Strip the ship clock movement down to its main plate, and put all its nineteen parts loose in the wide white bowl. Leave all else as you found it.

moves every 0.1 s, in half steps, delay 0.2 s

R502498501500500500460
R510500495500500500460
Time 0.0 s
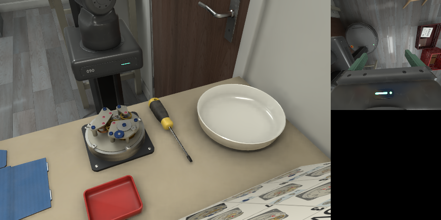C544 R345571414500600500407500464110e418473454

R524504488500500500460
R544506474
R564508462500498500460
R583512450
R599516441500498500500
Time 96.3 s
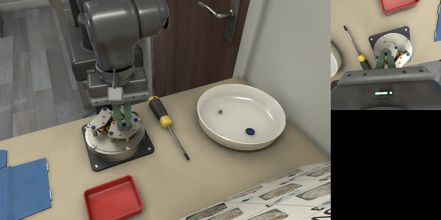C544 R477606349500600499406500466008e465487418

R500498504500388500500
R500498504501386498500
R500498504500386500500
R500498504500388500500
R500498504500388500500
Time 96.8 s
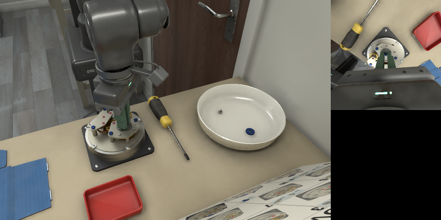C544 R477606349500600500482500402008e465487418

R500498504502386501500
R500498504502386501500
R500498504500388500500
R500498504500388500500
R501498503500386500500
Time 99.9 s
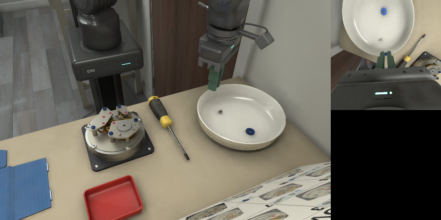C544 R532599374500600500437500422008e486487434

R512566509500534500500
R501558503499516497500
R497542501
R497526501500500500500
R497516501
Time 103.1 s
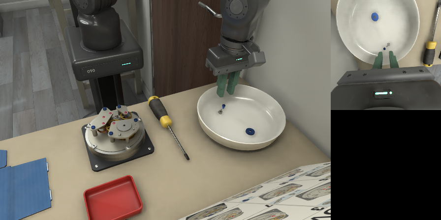C544 R538605377500600500406500467030e492490433

R383490447500582500500
R379498446500584500500
R377500447499584502500
R377500447499584502500
R381498448499584502500
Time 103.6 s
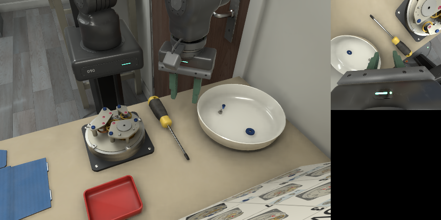C544 R508601363501600501407501538040e477485429

R395500454499584502500
R412506460499578502500
R438514472500556500500
R461518483500532500500
R483512494
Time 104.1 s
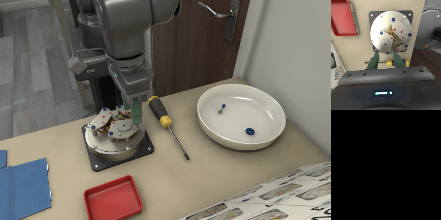C544 R481602351500600501458500591040e466485422

R494502500497502501500
R499498502
hold
hold
hold
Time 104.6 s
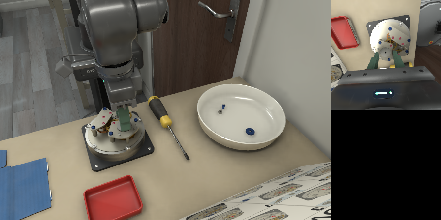C544 R477604349500600500467500594040e464486419

hold
R501500503
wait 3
R499506502
R499516502
R499518502
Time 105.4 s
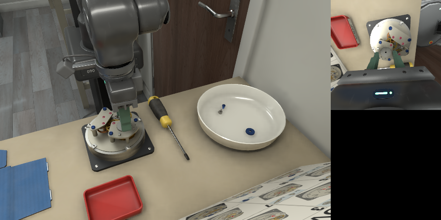C544 R478604349500600500467500594040e464486419

R499514502
hold
hold
R499500502500500500460
hold
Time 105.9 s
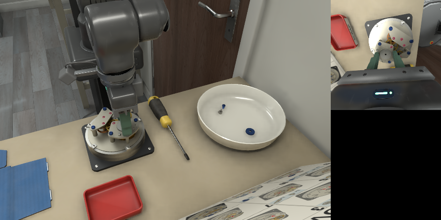C544 R478608349500600500467500594040e465487417

hold
hold
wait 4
R499490502
R503480503
R521470508
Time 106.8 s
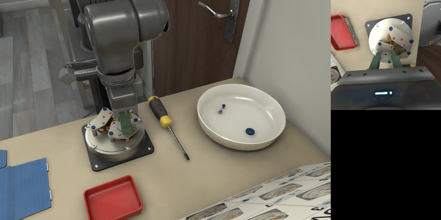C544 R478608349500600500467500594031e465487417

R542466514
R569474522
R592488528
R611496535
R618498538
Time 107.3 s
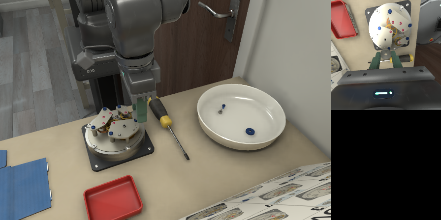C544 R489601353500600500467500594031e467485422

R620498539
R619502536
R609522535
R591544530
R555562519
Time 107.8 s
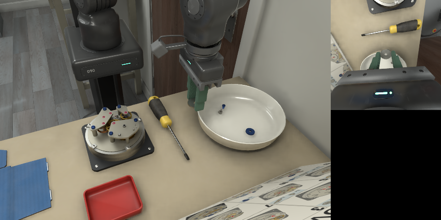C544 R521602362500600500467500594031e481488427

R519568507
R499556502
R496538500
R497524501
R498516499
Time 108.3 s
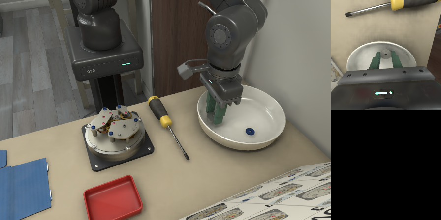C544 R531617365500600500467500594031e493496423

R497508501
R497502501
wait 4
R496498500
hold
hold
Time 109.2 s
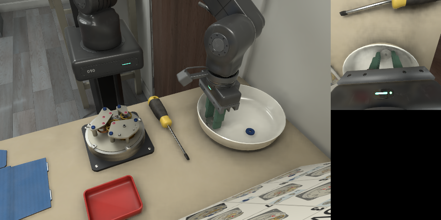C544 R531621365500600500467500594031e495498422

hold
R499498502500500500510
R499498502500500500507
hold
hold
hold
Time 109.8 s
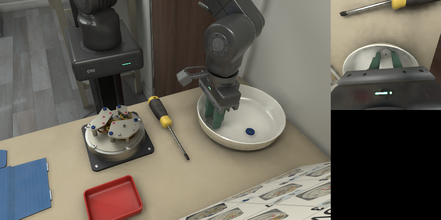C544 R531621365500600500467500594031e494498422

hold
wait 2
R497484501
R497468501500502500476
R497446501500504500500
R492432499500508500500
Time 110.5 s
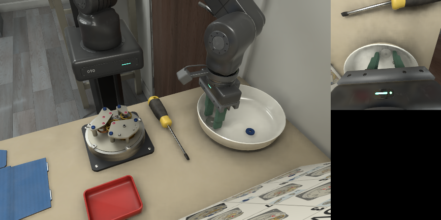C544 R531618365500600500467500594038e494497422

R464424493498530499500
R433430485494552498500
R402454478493566497500
R382482473493570497500
R376498470493572497500
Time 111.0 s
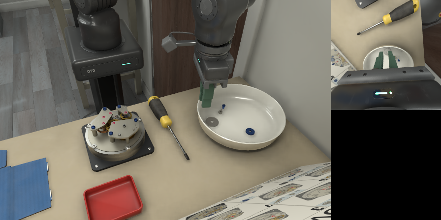C544 R521601363501600497495503600014e484489428

R380500474493572495500
R393502477493572495500
R411506481493568495500
R439512486495550496500
R462516492496530499500
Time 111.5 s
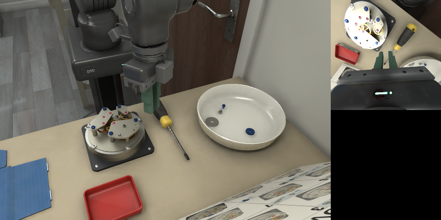C544 R491601355501600491558507581014e469483428

R482512497498514499500
hold
hold
hold
hold
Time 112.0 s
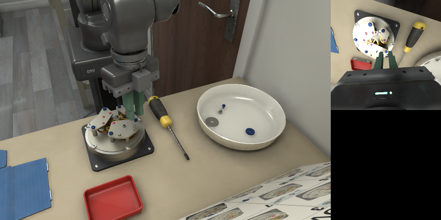C544 R483604354501599488574507567014e466483426

hold
R501500503
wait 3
R499506502
R499512502
R499514502
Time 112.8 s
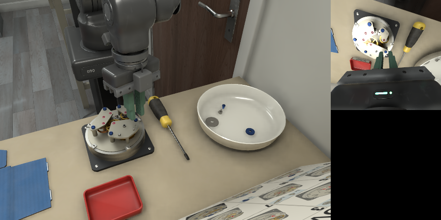C544 R484604354501599488574507567014e466483426

R497512501
R497508501
hold
hold
R499498502500500500486
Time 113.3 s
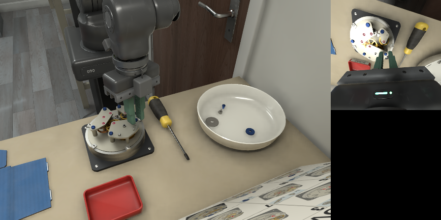C544 R484607354501599488574507567014e467484424

hold
hold
hold
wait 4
R500498504498454506500
R500498504498408510500
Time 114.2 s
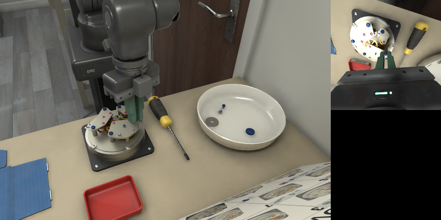C544 R483607354501599488574507567008e467484424

R500498504501390513500
R500498504501388513500
R499498502500388513500
R499500502500388513500
R501500503501388513500
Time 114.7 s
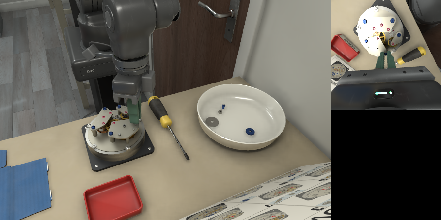C544 R483607354500599488508512599008e467484424

R501500503501388513500
R501500503500388513500
R501500503500390513500
R501500503500390513500
R501500503500388513500
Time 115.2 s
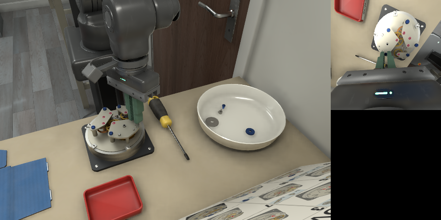C544 R483607354500599489417507556008e467484424

R501500503500388513500
R501500503500390513500
R501500503500390513500
R501500503500388513500
R501500503501388513500
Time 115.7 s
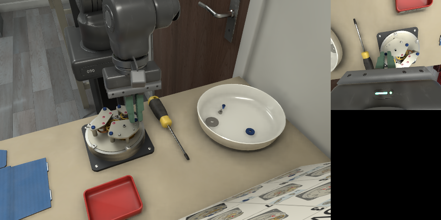C544 R483607354500599488410495457008e467484424

R501500503501390513500
R501500503500390511500
R501500503500388511500
R500500504500388511500
R500500504500388511500
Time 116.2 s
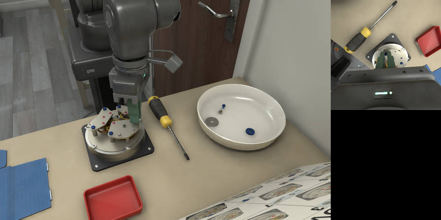C544 R484607354500599489492489401008e467484424

R499500504500388511500
R499500502500390511500
R499500502498390512500
R499500502498388512500
R499500502500388511500
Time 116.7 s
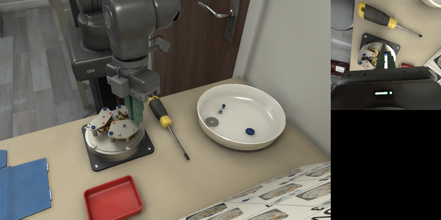C544 R484607354500600490583494444008e467484424

R501500503500396511510
R501500503500436506506
R501500503499476502500
hold
hold
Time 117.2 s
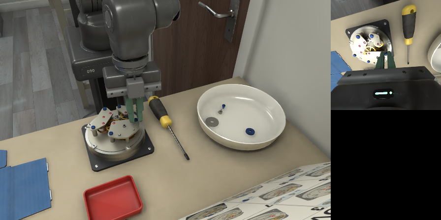C544 R483607354500599490595503530008e467484424

hold
R497498501501510498500
R497496501500550494500
R499494502501592492500
R499494502500612489500
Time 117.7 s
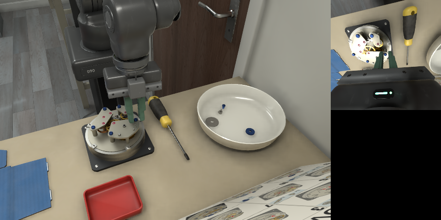C544 R484607354501599490596502530014e467484424

R499498502500616489500
R499500502500618487500
R499500502500618487500
R499498502500616487500
R499498502500616489500
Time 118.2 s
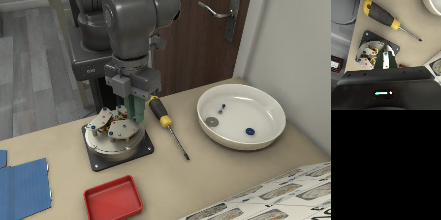C544 R484607354500599490577493437014e467484424

R499498502500616489500
R499500502500616487500
R499498502500618487500
R499498502500618487500
R499498502500616487500
